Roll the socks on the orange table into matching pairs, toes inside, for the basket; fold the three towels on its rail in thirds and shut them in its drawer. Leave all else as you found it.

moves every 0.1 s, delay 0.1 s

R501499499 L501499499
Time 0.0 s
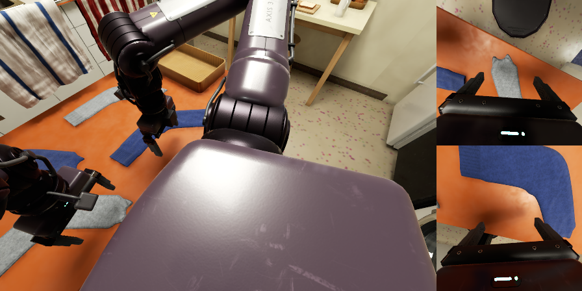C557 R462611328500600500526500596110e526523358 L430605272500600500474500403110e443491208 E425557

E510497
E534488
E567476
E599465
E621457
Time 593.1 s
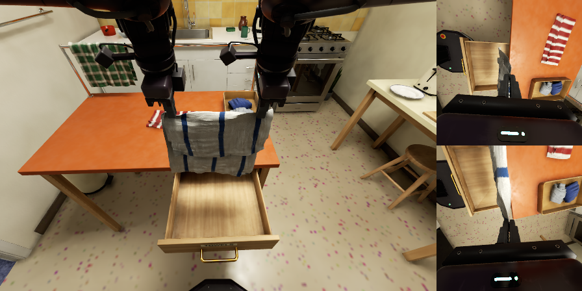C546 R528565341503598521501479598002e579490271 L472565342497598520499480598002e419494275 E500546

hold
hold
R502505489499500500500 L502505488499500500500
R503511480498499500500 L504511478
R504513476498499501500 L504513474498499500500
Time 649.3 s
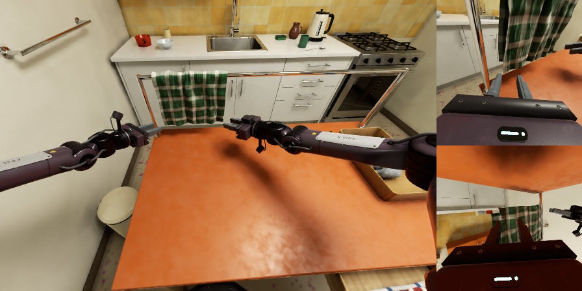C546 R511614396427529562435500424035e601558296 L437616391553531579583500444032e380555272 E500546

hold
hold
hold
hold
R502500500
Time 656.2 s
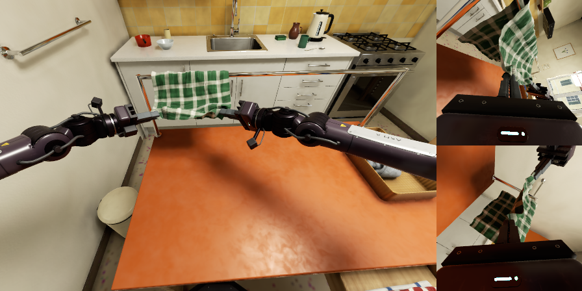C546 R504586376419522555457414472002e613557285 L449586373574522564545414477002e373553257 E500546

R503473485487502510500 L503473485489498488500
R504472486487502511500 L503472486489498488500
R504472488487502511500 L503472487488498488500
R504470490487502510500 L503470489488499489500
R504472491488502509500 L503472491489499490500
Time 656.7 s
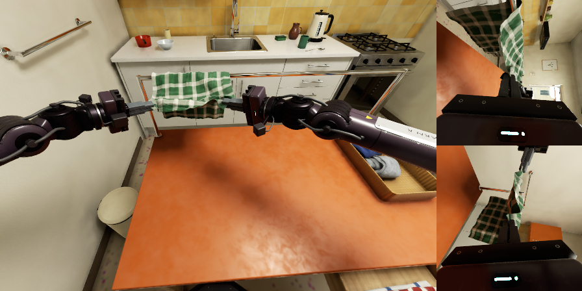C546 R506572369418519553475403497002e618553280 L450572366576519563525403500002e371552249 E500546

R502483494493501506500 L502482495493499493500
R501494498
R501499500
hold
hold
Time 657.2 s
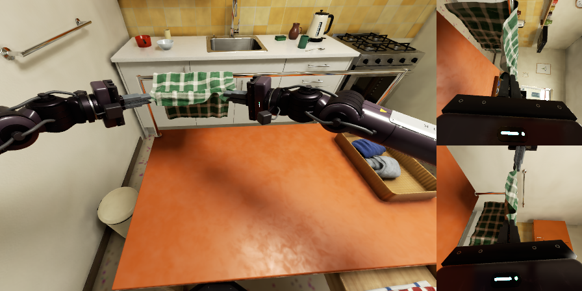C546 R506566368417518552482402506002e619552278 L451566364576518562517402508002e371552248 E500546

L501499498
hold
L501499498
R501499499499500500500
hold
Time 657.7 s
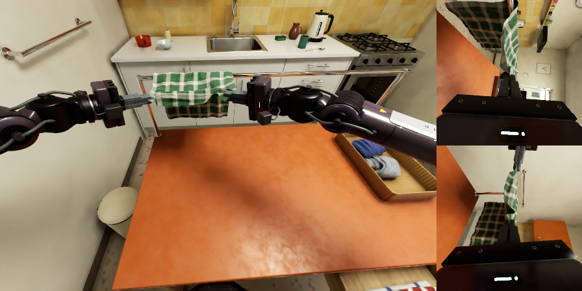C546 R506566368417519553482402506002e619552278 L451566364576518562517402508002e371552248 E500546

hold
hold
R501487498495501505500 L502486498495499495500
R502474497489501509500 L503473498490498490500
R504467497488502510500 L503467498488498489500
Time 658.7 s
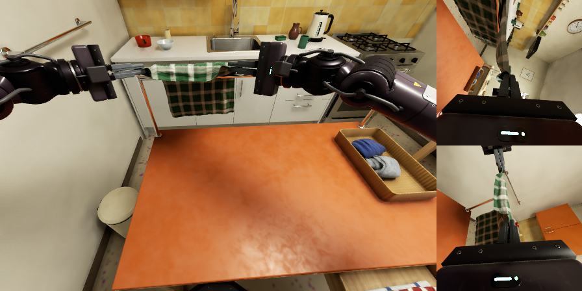C546 R509543368415512552507406533002e620549277 L453542364578512562489406533002e371550250 E500546

R506458501489502511500e496488504 L504457502490498489500e504489512
R506458502489501511500 L505457502491498489500e504489513
R507458502489501511500 L505459503490499488500
R507460503488501510500 L505460503490499488500
R506462503488501510500 L505462502490499488500
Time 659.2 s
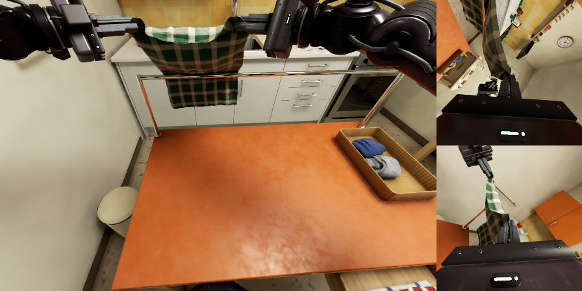C546 R512519370415506552526419552002e618543279 L455519367578507562468419549002e373544256 E500546

R506463502489501510500 L505463502491499488500
R506465501492501509500 L505464502493499490500
R507466502495501508500 L505466502496500492500
R507467502496500508500 L505467502497500492500
R506467502496500508500 L505468502496500492500
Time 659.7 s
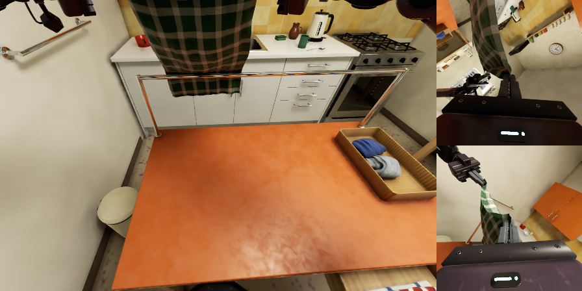C546 R515500372415500553539434564002e614539282 L458500369578500562454434559002e376539263 E500546

R506469502496500507500e492490505 L506469502497500492500e508488512
R506470503496500507500e492489505 L506469502497500492500
R507469502496500508500 L505470502497500492500
R507471502496499508500 L505471502497500493500
R507472503496499507500 L506471503496500493500
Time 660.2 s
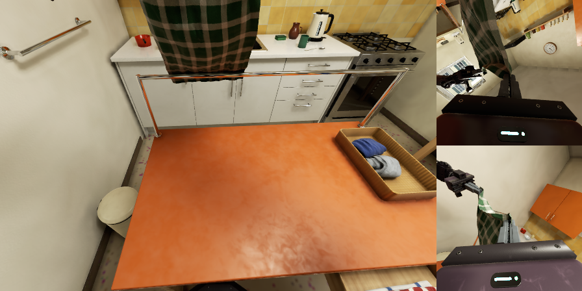C546 R518483374415492552548445569002e611534285 L460483371578493562445446563002e380533269 E500546

R506472503495499507500 L506471503496501492500
R506473502495500507500 L506474503497501492500
R506476502496500507500 L505476502497500492500
R504485500 L503485500498500495500
R502494499 L501494499
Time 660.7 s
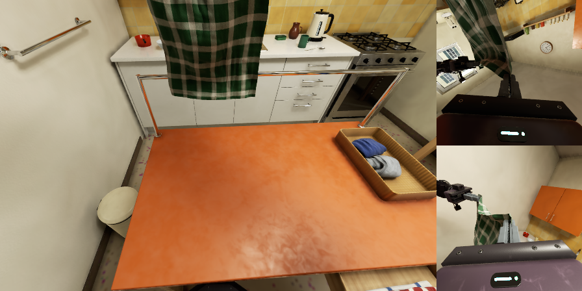C546 R521469376416486552553458574002e606530287 L463469373577486562439458567002e386528275 E500546

R501498498500500501500
hold
R500500499
hold
hold
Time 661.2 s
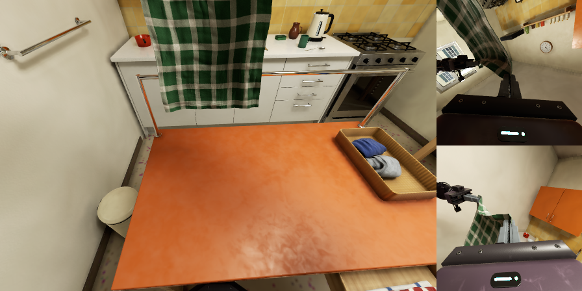C546 R521469376416485552553458574002e606530288 L463468373577486562439458567002e386528275 E500546

R500500498 L500500499
hold
hold
L500499498
hold
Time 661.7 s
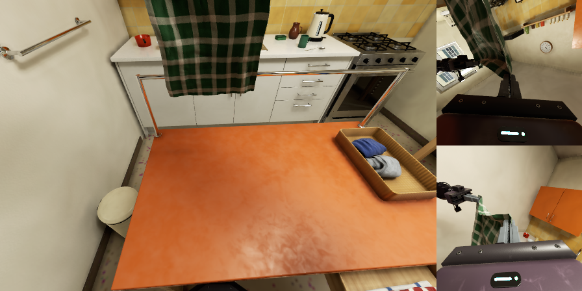C546 R521469376416485552553458574002e606530288 L463469373577486562439458567002e386528275 E500546

hold
hold
hold
R500499499
hold
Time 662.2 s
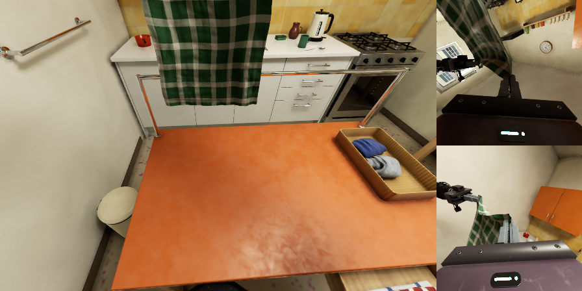C546 R521469376416485552553458574002e606530288 L463469373577486562439458567002e386528275 E500546

hold
hold
hold
hold
hold
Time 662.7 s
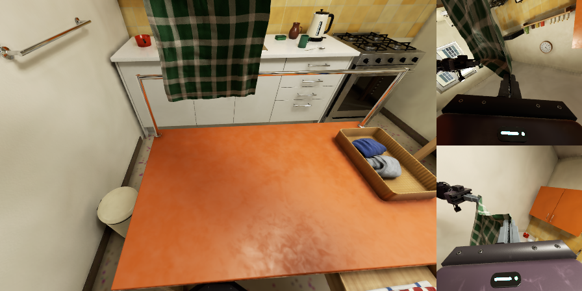C546 R521469376416485552553458574002e606530288 L463469373577486562439458567002e386528275 E500546

hold
hold
hold
hold
hold
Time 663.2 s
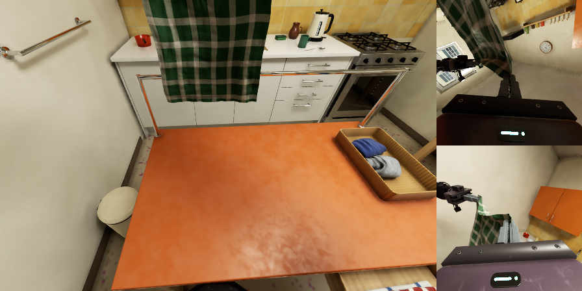C546 R521469376416485552553458574002e606530288 L463469373577486562439458567002e386528275 E500546

hold
hold
hold
hold
hold
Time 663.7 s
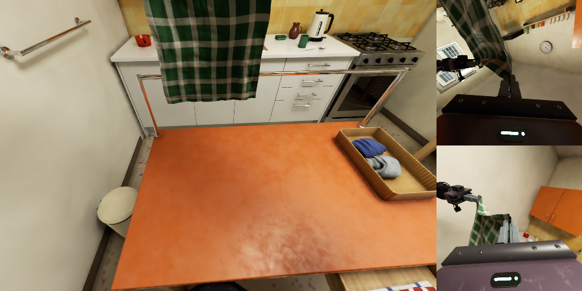C546 R521469376416485552553458574002e606530288 L463469373577486562439458567002e386528275 E500546

hold
hold
hold
hold
hold
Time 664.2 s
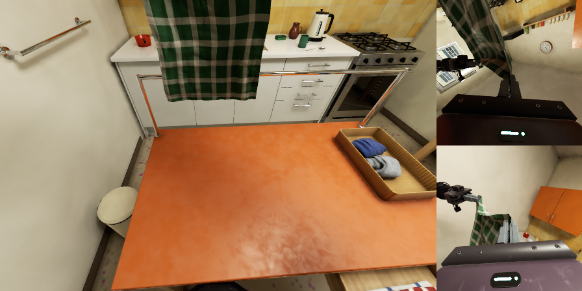C546 R521469376416485552553458574002e606530288 L463469373577486562439458567002e386528275 E500546

hold
hold
hold
hold
hold
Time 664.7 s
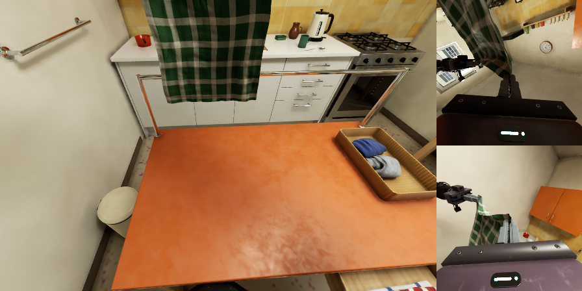C546 R521469376416485552553458574002e606530288 L463469373577486562439458567002e386528275 E500546

hold
hold
hold
hold
hold
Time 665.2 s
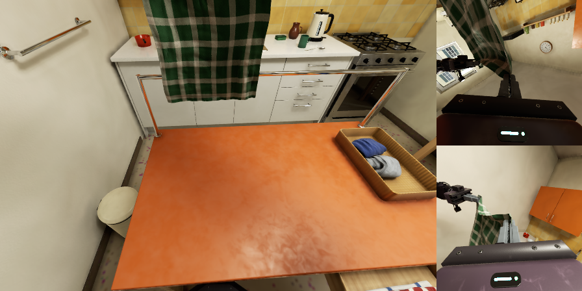C546 R521469376416485552553458574002e606530288 L463469373577486562439458567002e386528275 E500546

hold
hold
R502512509499500499500 L502512509499500501500
R504524520498500498500 L504525519497500501500
R505530525497499499500 L504531524497500501500e504505509
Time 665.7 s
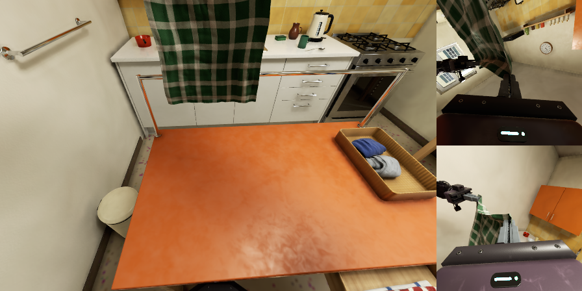C546 R522472380416487552552458574002e605530289 L463472376578487562439458568002e386529277 E500546

R504531523497499499500 L504530522497500501500
R504529517497500499500 L504529517497501501500
R504528513497500499500 L504529513497501501500
R504529511497500498500 L503528511498500501500
R503529511497500498500e499506502 L502529511498500501500
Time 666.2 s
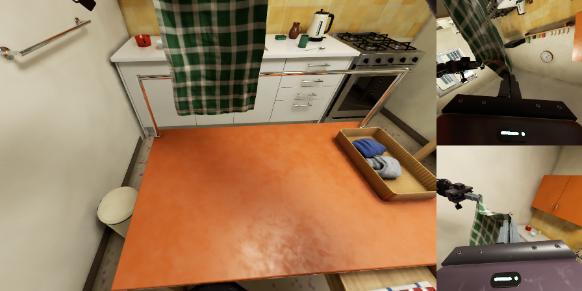C546 R524489390415492552551461577002e604536291 L465489387578493562441461571002e388533280 E500546

R503530510497500499500 L502530510497500501500
R503530509497500499500 L502530508497500501500
R503530506497500498500 L502529505497500501500e500506502
R502529503497500498500 L502530503497500501500
R501530501497500499500 L501529501497500501500
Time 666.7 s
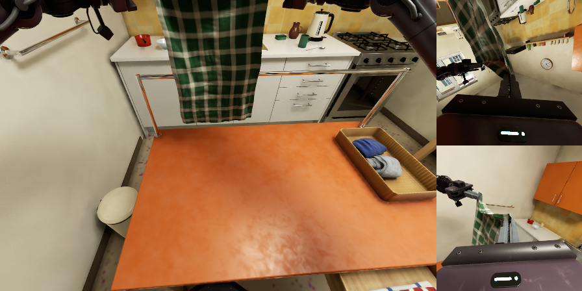C546 R525506396415498552549464579002e605540291 L466506392578497562441464573002e387537281 E500546

R501530500498500499500 L501531500497500501500
R501531498498499498500 L500531498497501502500
R500532495498498497500 L501532496497502502500
R500532492498498497500 L501532492498502503500
R500532490498497496500 L501532490498503503500
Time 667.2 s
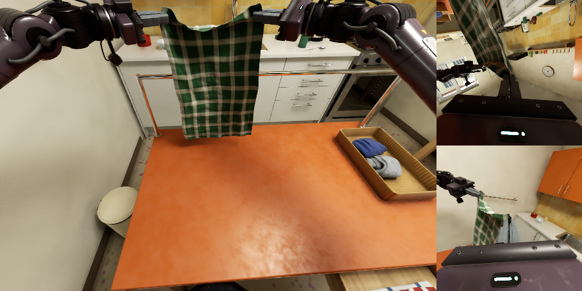C546 R526524395414503551547466581002e608547289 L467524392579503561444466575002e385543279 E500546

R501531488498497496500e506505495 L500530488498503503500e496504495
R501530488498498497500 L501530487498503503500
R501527486500497496500 L501527486499502504500
R501525484501497495500 L502526485500502505500
R501524482502497495500 L502524483502503506500
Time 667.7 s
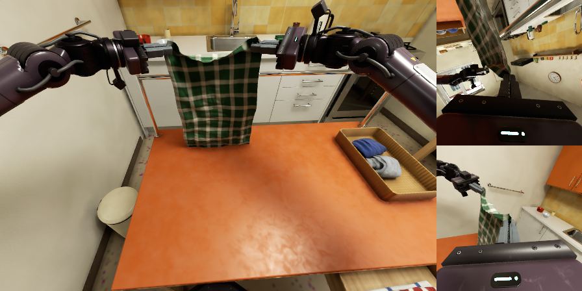C546 R526541389412511546540464584002e613551285 L467541386582510557450464579002e381546275 E500546

R501524480503497495500 L501524480502504506500
R502523478502497495500 L501522478502503505500
R502522476502497495500 L501522476502503505500
R502521475503496495500 L501521475502504505500
R502520475503496495500 L501521475502504506500
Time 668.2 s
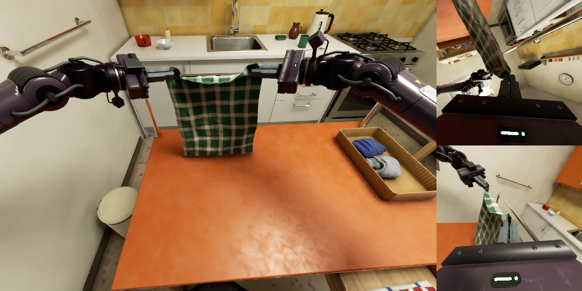C546 R527554378411517543532457584002e619554278 L468554375583517553458456580002e377549268 E500546

R502521475502497495500 L502521475502503506500
R502521475502497495500 L502521475501503505500
R502521475503496495500 L501520475502503505500
R501521476503496495500e506499487 L501520476502504505500
R501520478503497494500e505498488 L501521478502504506500
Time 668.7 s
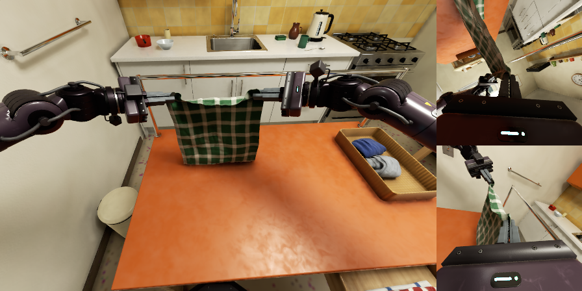C546 R528566365410523538522450584002e624556269 L469566362584523548468450580002e374551260 E500546

R502520479504497494500e505499489 L501521478503503506500
R502521479504496494500 L501521478503503506500
R502521478504496494500 L501520479503504506500
R502521478504497494500 L501520479504504507500
R502520479504497495500 L501521479504503507500
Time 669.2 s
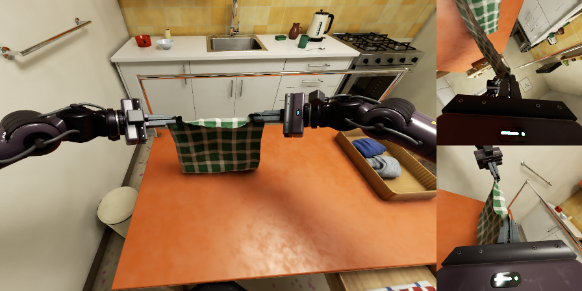C546 R528578354411531534511442581002e627556262 L469577350585530544479442579002e372552253 E500546

R502520479504496495500 L501520479503503506500
R502520479504496494500 L500519479503504506500
R502519479504496494500 L500520479503504506500
R502519479504496494500 L500520479503504506500
R502520479504496494500 L501519479504504506500
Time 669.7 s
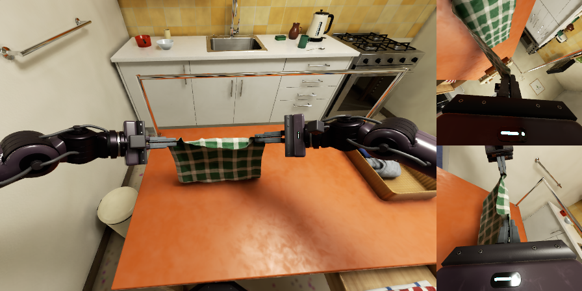C546 R529589343412537531499435576002e630556255 L470589339584537541492436576002e370553247 E500546

R502518481504497495500 L501517481504503506500
R502510488502498497500 L500510488502502504500
L499503495
R500500500
hold
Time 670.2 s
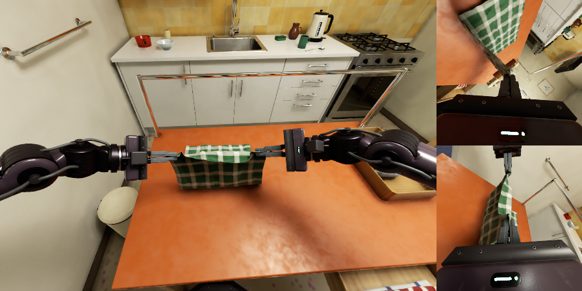C546 R529595337413541529492433573002e631556252 L470595333583541539499432573002e370554243 E500546

hold
hold
hold
hold
B495498501
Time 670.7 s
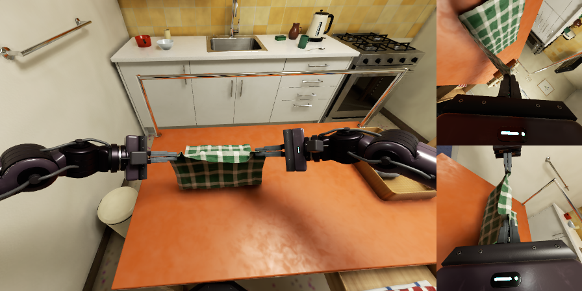C546 R529595337413541529492433573002e630556252 L470595333583541539499432574002e370554243 E500546

B484495503
B469491506
B457487509
B449484511
B445483512
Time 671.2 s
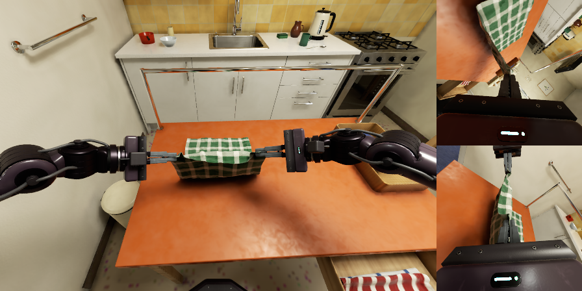C546 R529595336413541528492433573002e630555252 L470595332583541539499432574002e370553245 E500546

B446484511
B452486510
B462489508
B475492505
B489497502
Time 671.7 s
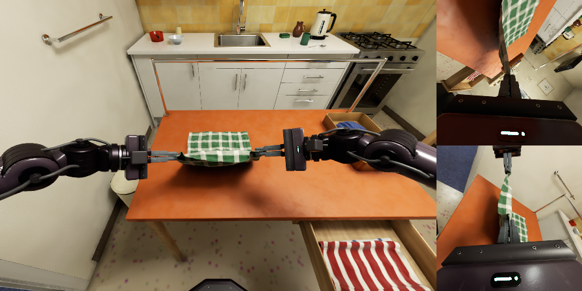C545 R529595338413541529493432573002e630556255 L470595334583541539499432573002e369554247 E500546

hold
hold
hold
hold
hold
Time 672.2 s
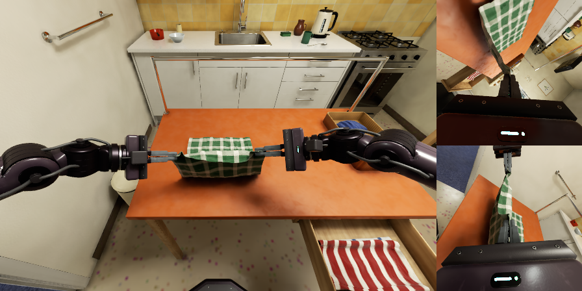C546 R529595337413541528492433574002e631556251 L470596333583541538499433574002e370554243 E500546

hold
hold
hold
hold
hold
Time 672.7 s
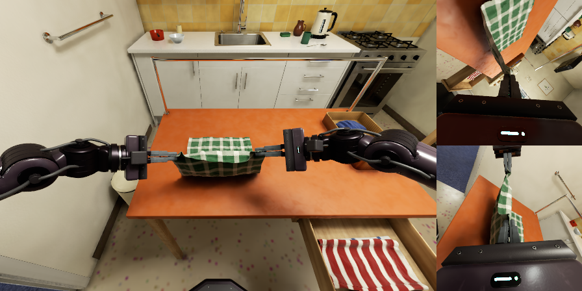C546 R529595337413541529492433573002e630556252 L470595333583541539499432574002e370554243 E500546

R500499498 L500499498
hold
R501500498 L500500499
R502506496501499497500 L501506498501502503500
R503513493503499495500 L501513497502504505500
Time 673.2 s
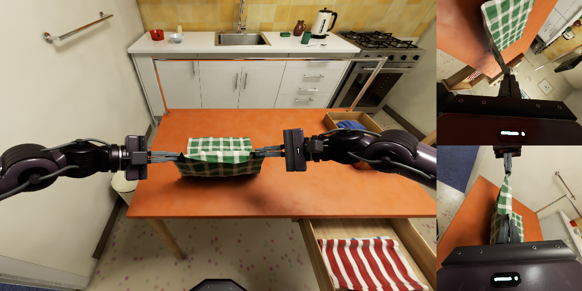C546 R529596337414541529492432573002e631556252 L470596333583541538500432573002e370554243 E500546

R503516491504499494500 L501516496503505506500
R503516489504499494500 L502516494503505507500
R503516488503499494500 L501516493503505507500
R503516488503499494500 L501516493503505506500
R502516488504499494500 L500516492503505506500
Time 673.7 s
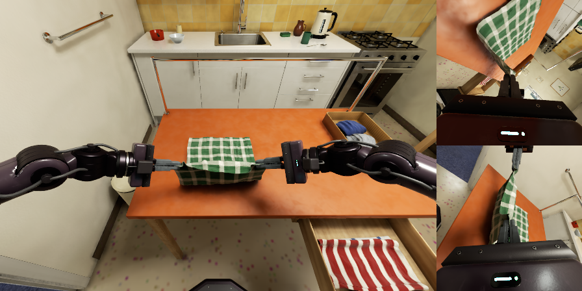C546 R531605332418549530483429569002e631556249 L471605331581549533515429569002e370554247 E500546

R503517488504499493500 L500516492503505506500
R502517487504497493500 L499517490504505507500
R502517486504496493500 L498517488505505507500
R502517484504495493500 L498517486505505507500
R502518483504495493500 L498518484504505507500
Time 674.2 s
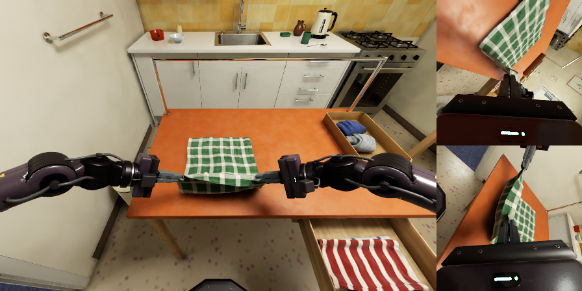C546 R531614325423556529471427562002e631556247 L471614326578556529530427561002e371555248 E500546

R502518483505495493500 L498518482504505507500
R501518483505495493500 L498518482505505507500
R502517484504494493500 L498517482505505507500
R502516485504494494500 L498516483504505507500
R502515486504495494500 L498515485504505506500
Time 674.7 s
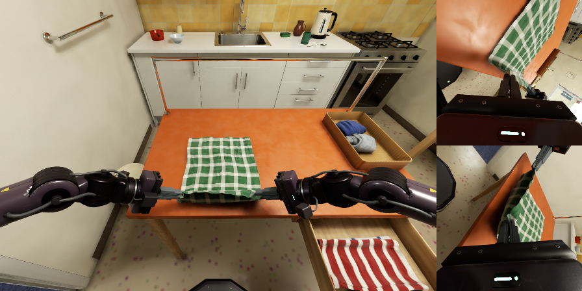C546 R532624317427563526456427552002e632556245 L471624317573563526545427551002e370556247 E500546

R502513486505496494500 L498513486504505505500
R502512487505496495500 L497512487504504505500
R502512487504495495500 L497512487505504505500
R502512488504495495500 L498512488505504505500
R502512488504495495500 L498512488504505505500
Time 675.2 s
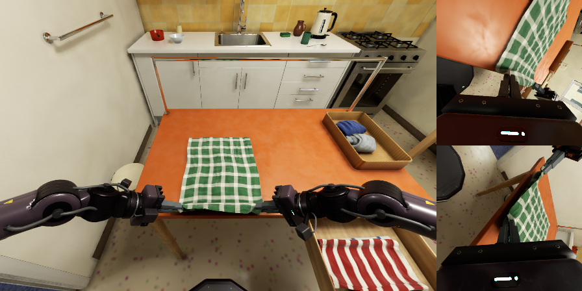C546 R532632309431568525444428541002e632557244 L470632310570567525556427540002e370556246 E500546

R502511489504495495500 L498511488504505505500
R503509490504496495500 L497509490504504505500
R502505493 L497505494
R502501497501499499500 L498501497
L498499499500500501500
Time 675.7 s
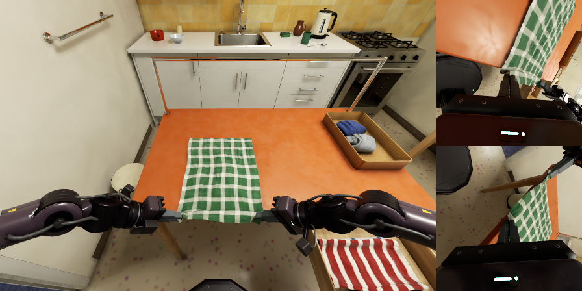C546 R532636305433570524437429533002e632557244 L470637305567570523563429532002e370557245 E500546

hold
hold
L498499500500499501510
L498498500500499501518
L499497500
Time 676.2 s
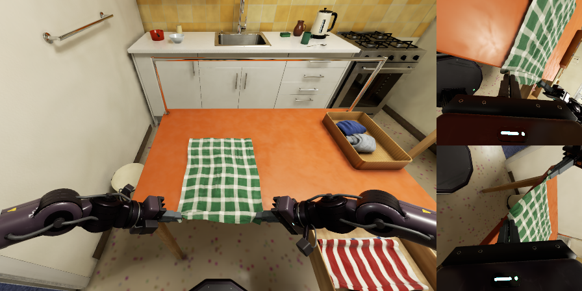C546 R532636305433570524437429532002e632557244 L470636305567571523564430532002e370557245 E500546

L498496500500499500519
L497494499
L495493498
L491492497
L486491496500500500503
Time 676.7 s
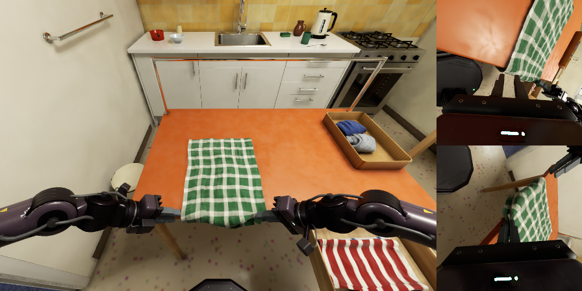C546 R533636305433571524437429532002e632557243 L468634305567571524563430532021e370556243 E500546

L483489495
L482488495
L489493496
hold
L500499500
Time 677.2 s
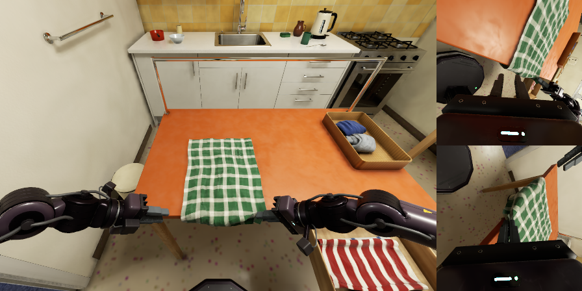C546 R533636305433571524437429532002e632557244 L461629303567571524563430532024e370552233 E500546

hold
hold
L502498504498495503500
L504496509494489505503
R500500499 L505495510492487506500
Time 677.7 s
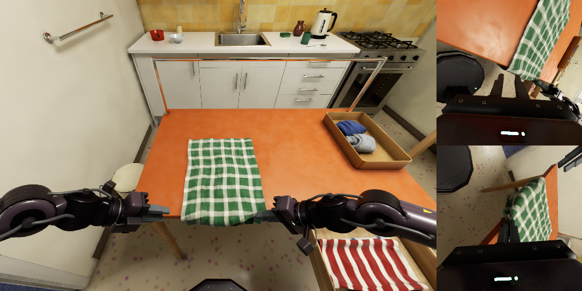C546 R533636305433571524437429532002e632557244 L461629305563573525563432538024e370553234 E500546

L504496510493487506505
L504498510493487506500
L504498510492487506507
L505498509492487506500e506500538
L505499509492487506500
